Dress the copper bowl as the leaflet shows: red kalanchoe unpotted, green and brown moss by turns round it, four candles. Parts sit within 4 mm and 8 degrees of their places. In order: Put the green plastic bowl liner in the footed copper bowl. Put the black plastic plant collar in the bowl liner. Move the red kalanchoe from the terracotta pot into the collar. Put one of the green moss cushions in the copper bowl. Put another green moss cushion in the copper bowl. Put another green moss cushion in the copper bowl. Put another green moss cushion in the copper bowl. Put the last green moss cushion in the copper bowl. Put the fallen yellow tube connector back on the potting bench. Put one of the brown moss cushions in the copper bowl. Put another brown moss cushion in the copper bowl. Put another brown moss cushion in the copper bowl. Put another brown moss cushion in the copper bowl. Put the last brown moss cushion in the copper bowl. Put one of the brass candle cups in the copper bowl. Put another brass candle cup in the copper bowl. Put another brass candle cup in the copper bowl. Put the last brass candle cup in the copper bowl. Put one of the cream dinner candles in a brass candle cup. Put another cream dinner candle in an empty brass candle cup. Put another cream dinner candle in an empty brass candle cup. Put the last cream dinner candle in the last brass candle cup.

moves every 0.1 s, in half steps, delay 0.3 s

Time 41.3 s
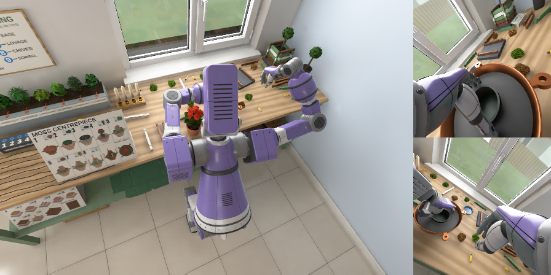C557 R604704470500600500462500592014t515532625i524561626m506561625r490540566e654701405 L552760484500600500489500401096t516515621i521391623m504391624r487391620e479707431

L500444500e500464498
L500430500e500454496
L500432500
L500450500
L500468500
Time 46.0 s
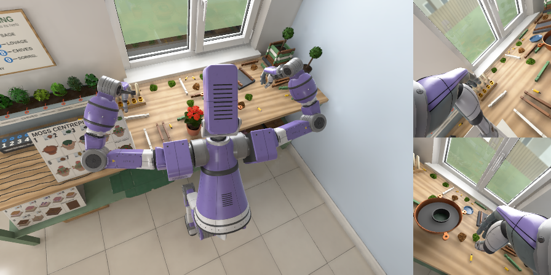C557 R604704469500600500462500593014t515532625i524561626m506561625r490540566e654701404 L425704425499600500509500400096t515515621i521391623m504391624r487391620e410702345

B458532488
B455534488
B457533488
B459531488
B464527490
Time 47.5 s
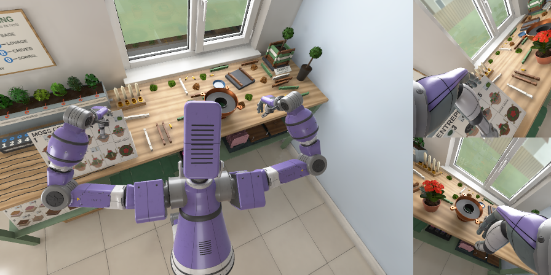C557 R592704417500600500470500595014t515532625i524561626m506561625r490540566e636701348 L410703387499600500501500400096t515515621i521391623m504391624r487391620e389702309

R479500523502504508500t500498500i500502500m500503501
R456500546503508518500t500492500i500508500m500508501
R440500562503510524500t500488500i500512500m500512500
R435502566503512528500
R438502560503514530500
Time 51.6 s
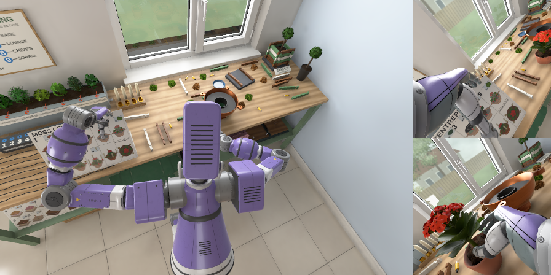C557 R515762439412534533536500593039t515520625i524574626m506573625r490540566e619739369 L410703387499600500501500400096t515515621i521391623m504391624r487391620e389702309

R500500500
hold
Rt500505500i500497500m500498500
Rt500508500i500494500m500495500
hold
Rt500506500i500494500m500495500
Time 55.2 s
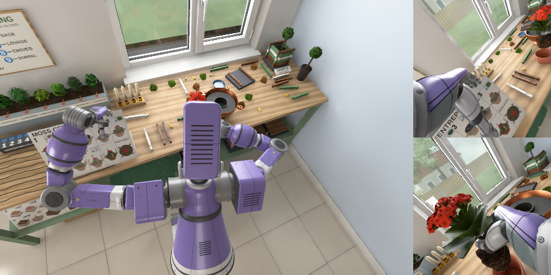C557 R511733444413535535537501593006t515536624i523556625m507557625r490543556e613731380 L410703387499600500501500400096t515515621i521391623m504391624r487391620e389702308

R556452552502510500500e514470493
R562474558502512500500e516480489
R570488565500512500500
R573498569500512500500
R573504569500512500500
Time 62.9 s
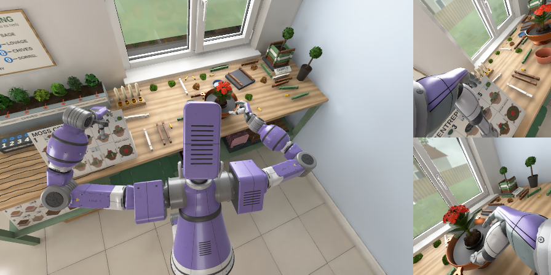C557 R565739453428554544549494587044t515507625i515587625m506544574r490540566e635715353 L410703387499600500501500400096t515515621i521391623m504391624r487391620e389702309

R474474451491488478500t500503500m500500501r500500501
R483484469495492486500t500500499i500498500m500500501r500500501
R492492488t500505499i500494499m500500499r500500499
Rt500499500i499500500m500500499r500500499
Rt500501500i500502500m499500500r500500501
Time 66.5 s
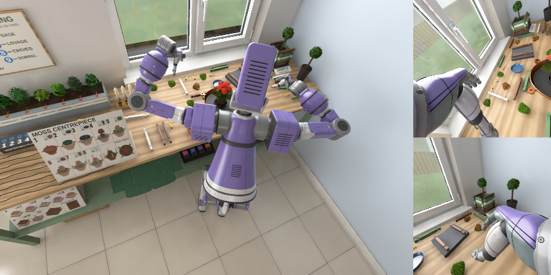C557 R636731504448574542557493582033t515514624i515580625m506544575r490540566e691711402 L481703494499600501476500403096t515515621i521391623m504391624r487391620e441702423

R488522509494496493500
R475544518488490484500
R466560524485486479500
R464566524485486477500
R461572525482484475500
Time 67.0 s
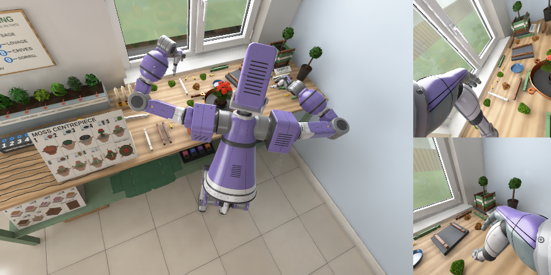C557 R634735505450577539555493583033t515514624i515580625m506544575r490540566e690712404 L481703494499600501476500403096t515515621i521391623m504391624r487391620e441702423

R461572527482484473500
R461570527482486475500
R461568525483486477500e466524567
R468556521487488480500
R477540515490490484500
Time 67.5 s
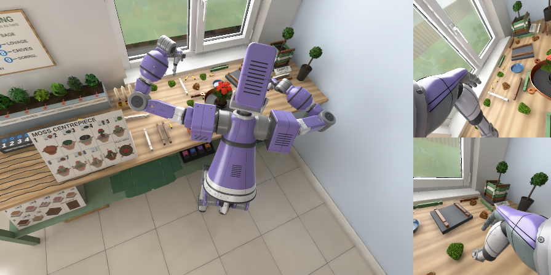C557 R625754511465592519541496591033t515514624i515580625m506544575r490540566e685721423 L481703494499600501476500403096t515515621i521391623m504391624r487391620e441702423

R489522506
R497506503
R498500500500500500500
hold
R496502501
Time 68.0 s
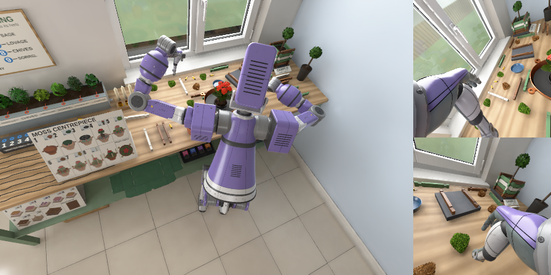C557 R619765514477597508533500594033t515514624i515580625m506544575r490540566e678726435 L481703494499600501476500403096t515515621i521391623m504391624r487391620e441702423

R483516506
R466534514
R457548520
R457554520
R470550511
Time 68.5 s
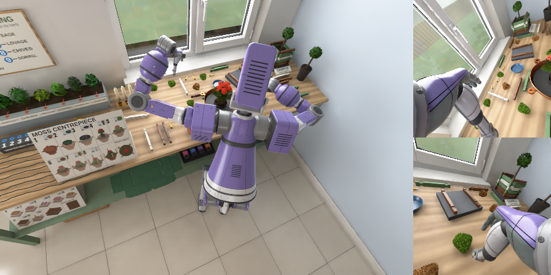C557 R616768515477597508533500595033t515514624i515580625m506544575r490540566e676727437 L481703494499600501476500403096t515515621i521391623m504391624r487391620e441702423

R483542506
R494524501e495506503
hold
hold
hold
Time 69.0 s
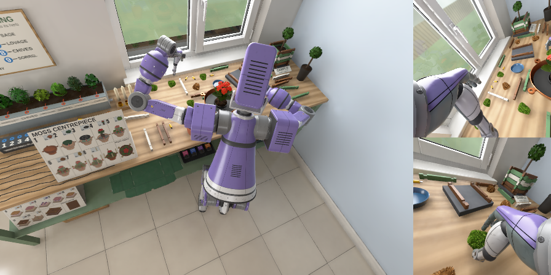C557 R608780519477597507533501594033t515514624i515580625m506544575r490540566e669735442 L481703494499600501476500403096t515515621i521391623m504391624r487391620e441702423

Rt500503500i500497500
Rt500505500i500495500
hold
Rt500504500i500495500
Rt500504500i500495500
Rt500499500i500499500
Rt500504499i500496499m500500498r500500499
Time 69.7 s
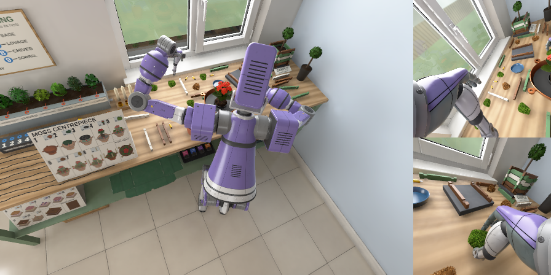C557 R608780519477597508533500594026t515518624i515575625m506544575r490540566e669735443 L481703494500600501476500403096t515515621i521391623m504391624r487391620e441702423

Rt500505499i500495499m500500497r500500497
Rt500506499m500500497
Rm500500497r500500497
Ri501495500m500500497r500500497
Rm500500497
Rt501505500m500500497r500501497
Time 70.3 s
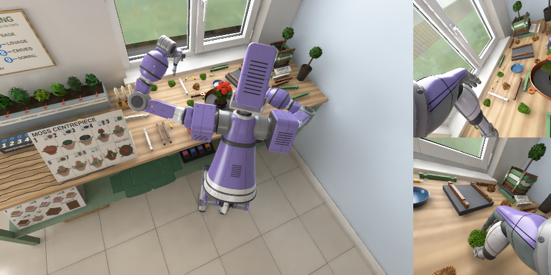C557 R608780519477597508533500594024t515519624i515573625m506544572r490540564e669735443 L481703494500600501476500403096t515515621i521391623m504391624r487391620e441702423

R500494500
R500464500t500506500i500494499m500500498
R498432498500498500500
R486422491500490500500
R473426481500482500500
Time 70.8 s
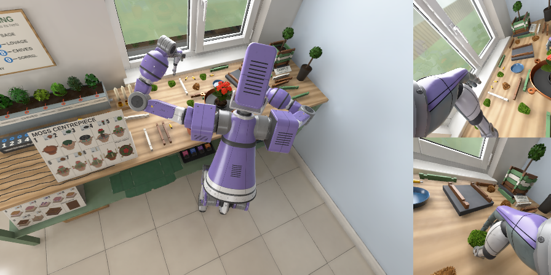C557 R608779519477597508533500594023t515520624i515573626m506544567r490541559e669735443 L481703494500600501476500403096t515515621i521391623m504391624r487391620e441702423

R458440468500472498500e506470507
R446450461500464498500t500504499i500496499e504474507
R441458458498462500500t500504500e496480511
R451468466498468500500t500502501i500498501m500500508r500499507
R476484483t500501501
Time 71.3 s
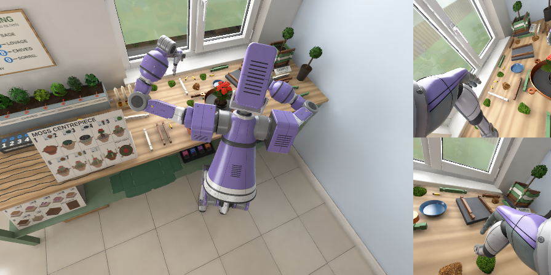C557 R601760513477597505517499599015t515525624i515567625m506544566r490541559e671727445 L481703494500600501476500403096t515515621i521391623m504391624r487391620e441702423

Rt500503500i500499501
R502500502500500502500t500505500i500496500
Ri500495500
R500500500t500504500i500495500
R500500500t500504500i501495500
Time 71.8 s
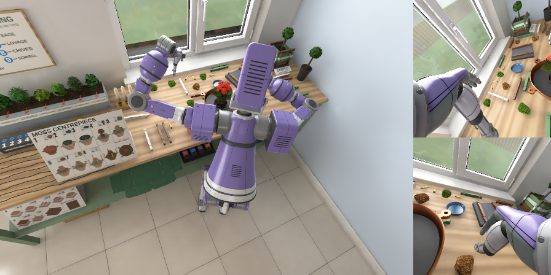C557 R593755507476597500499500600010t515529624i515565625m506543574r490540566e670724447 L481703494500600501476500403096t515515621i521391623m504391624r487391620e441702423

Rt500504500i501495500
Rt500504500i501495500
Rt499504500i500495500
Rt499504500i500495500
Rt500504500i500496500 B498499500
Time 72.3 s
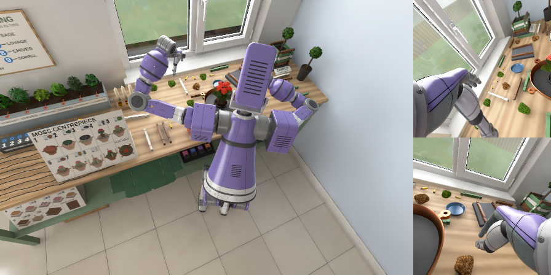C557 R593755508476597500499500600000t515536624i516557626m506544574r490540566e670724446 L481703494500600501476500403096t515515621i521391623m504391624r487391620e441702423

Rt500505500 B488498500
Rt501504499i501494498m500500499r500500499 B474495499
Rt501507498i502492498m500500497r500500497 B460491498
Rt501505498i501494498 B449489498
Ri501494498m500500497r500500497 B446488498
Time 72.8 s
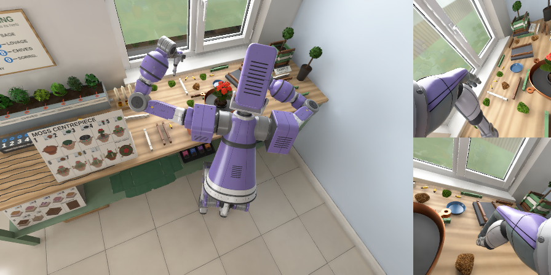C557 R594755505476597500499500600000t515540625i516553626m506544574r490540566e670724444 L482704492500600500476500403096t515515621i521391623m504391624r487391620e441702421

Rt500504499i500497499m500500497r500501498 B446488498
Rt500503499i500501500m500500499r500501500 B450490498
Rm500500502r500500502 B459492499
Rm500500503 B472494499
Rm500500503r500499502 B488497500
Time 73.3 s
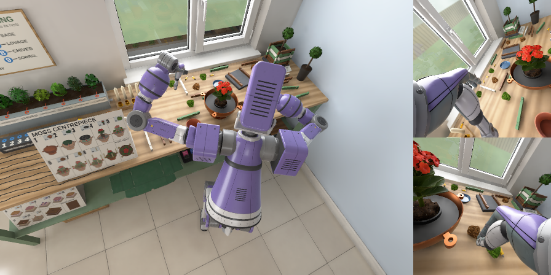C557 R598755476476597500500500600000t515539625i517550625m506544570r490541562e674724417 L486703463500600501475500403096t515515621i521391623m504391624r487391620e445702396

hold
Rr500500501
Rm500500501
hold
hold
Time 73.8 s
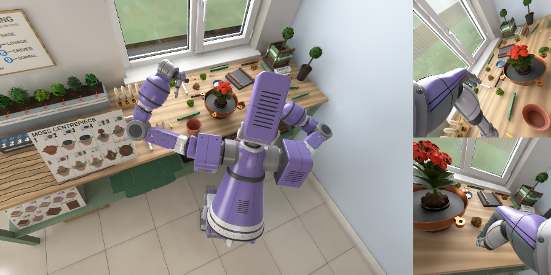C557 R599755466476597500500500600000t515539625i517550625m506544573r490540565e675724403 L487703453499600501475501403096t515515621i521391623m504391624r487391620e446702383

hold
hold
Rt500503499
Ri500501500
hold
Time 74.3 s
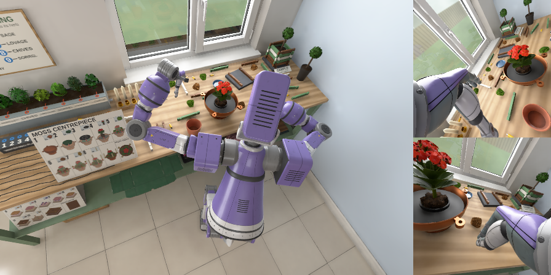C557 R599755466476597500500500600000t515539625i517550625m506544574r490540565e675724404 L487703453500600501475500403096t515515621i521391623m504391624r487391620e446702383

R500502502503496495500t500500499i499505501
R503502505507488488500t500487501i498518503
R506502507512482483500t500475500i498528502r500500501
R506504509516478480500t500474500i498529501
R506504509516476480500i499524498
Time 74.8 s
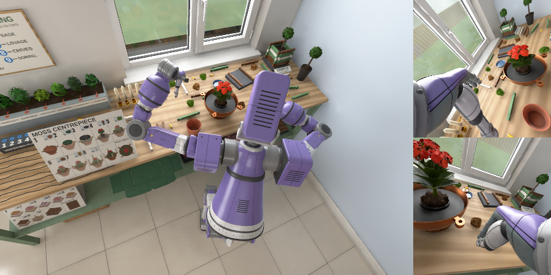C557 R599755466478598501498498600000t515538625i517551625m506544574r490540565e675724404 L487703453500600501475500403096t515515621i521391623m504391624r487391620e446702383

R506506509515476478500i499510498
R506506509515476478500i500503498
R508504508515478478500
R508506508517478478500
R506506509516476480500t500501500i500499500
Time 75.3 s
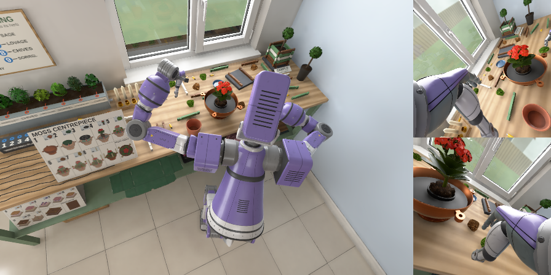C557 R601756469496599513475487596038t515511625i515584626m506544574r490540566e676724404 L487703453500600501475500403096t515515621i521391623m504391624r487391620e446702383

R506506509515476478500
R509506510515476478500
R508506508516476480500
R508506508517478478500
R508506508517478478500e508492492
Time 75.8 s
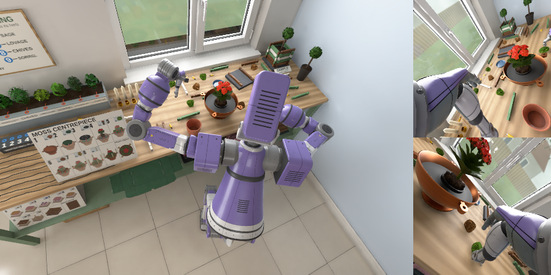C557 R604758472512595529451480585037t515511625i515582625m506544574r490540566e677723402 L487703453500600501475500403096t515515621i521391623m504391624r487391620e446702383

R508508508515476478500
R510506508515476478500
R510508508515476478500
R508508508516476480500
R508508508515476478500
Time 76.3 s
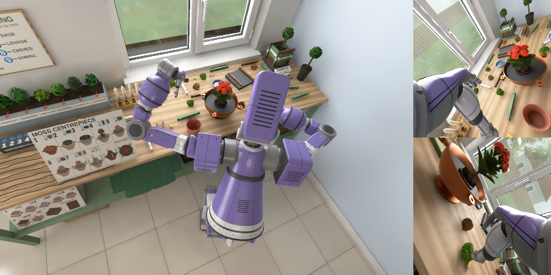C557 R607759475523585547429481568037t515511625i515582625m506544574r490540566e679722400 L487703453500600501475500403096t515515621i521391623m504391624r487391620e446702383

R510508508515476478500
R510506510517476478500
R510508508515478478500
R510508508516478480500
R510508508514480482500
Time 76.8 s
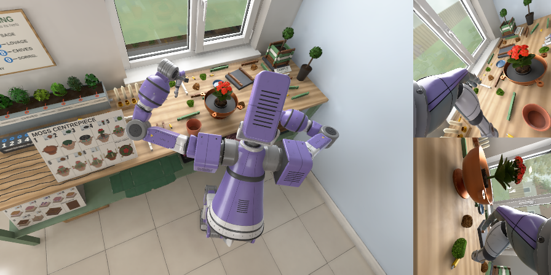C557 R609760478526572565413489548037t515511625i515582625m506544574r490540566e681722397 L487703453500600501475500403096t515515621i521391623m504391624r487391620e446702383

R508506506511484485500
R505502505508488490500
hold
R500500500
hold
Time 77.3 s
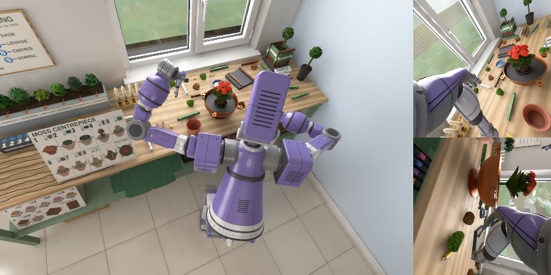C557 R612762481524558578405499530037t515511625i515582625m506544574r490540566e683721394 L487703453500600501475500403096t515515621i521391623m504391624r487391620e446702383

Rt500499500i500501500
R502520501t500498500i500502500
R505550503
R506568507
R506570509i500501500e490532502
R506554509500500500500
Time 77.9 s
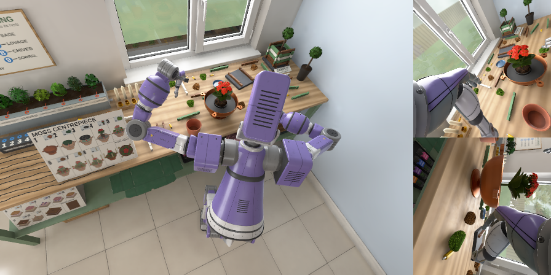C557 R612765481524557579404500529038t515510625i515583625m506544574r490540566e683722394 L487703453500600501475500403096t515515621i521391623m504391624r487391620e446702383

R506534509
R505518511
R503512514
R504512516
R506512515
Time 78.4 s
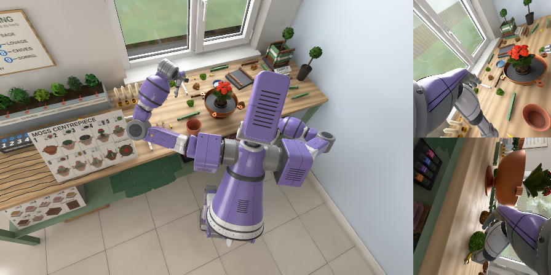C557 R614779484524557578404500529040t515509625i515584625m506544574r490540566e681729394 L487703453500600501475500403096t515515621i521391623m504391624r487391620e446702383

R505510511
hold
hold
Ri500499500
Rt500504500i500495500
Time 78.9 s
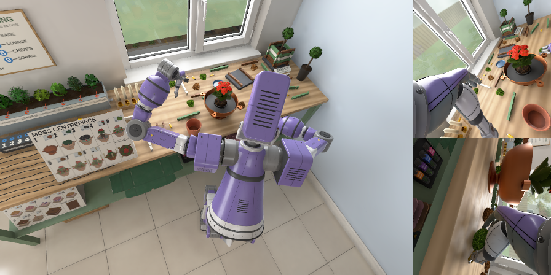C557 R615782487524557578404500529040t515509625i515584625m506544574r490540566e680731396 L487703453500600501475500403096t515515621i521391623m504391624r487391620e446702383

hold
Ri500495500
Rt500503500i500495500
Rt500503500i500495500
Rt500504500i500495500
Rt500504500i500495500
Rt501502500i501497500
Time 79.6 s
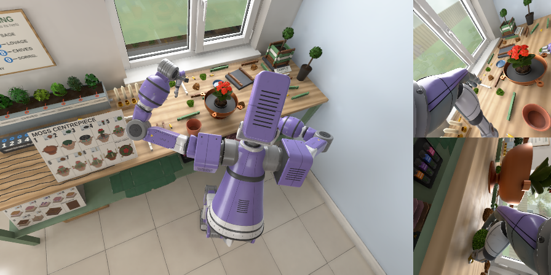C557 R615782487524557578404500529033t515513625i515578625m506544574r490540566e679731396 L487703453500600501475500403096t515515621i521391623m504391624r487391620e446702383

Rt501505499i501494499m500500497r500500497
Ri501495499
Rt500507499i500493499m500500497r500500497
Ri500494499m500500497r500500497
Rm500500497
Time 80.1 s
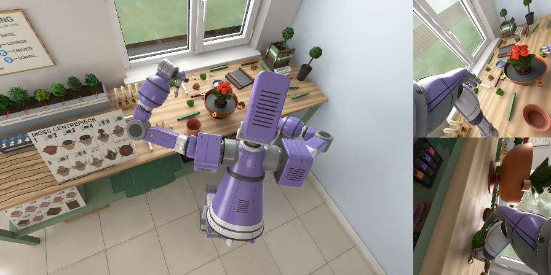C557 R615782487524557578404500529029t515515625i515575626m506544573r490540566e679731396 L487703453500600501475500403096t515515621i521391623m504391624r487391620e446702383

Rm500500497r500500497
hold
hold
Rm500500499r500501499
hold
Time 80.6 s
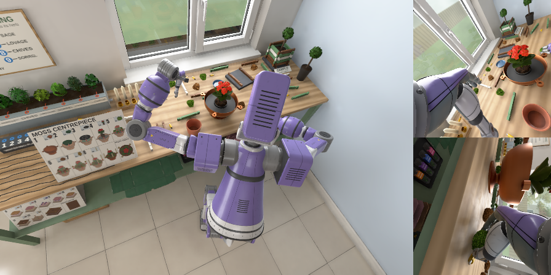C557 R615782487524557578404500529027t515516624i515573625m507544568r490540560e679731396 L487703453500600501475500403096t515515621i521391623m504391624r487391620e446702383

hold
R500466500
R500434500
R500428500
R500442500498502499500
R498466500
R500488502500500500500
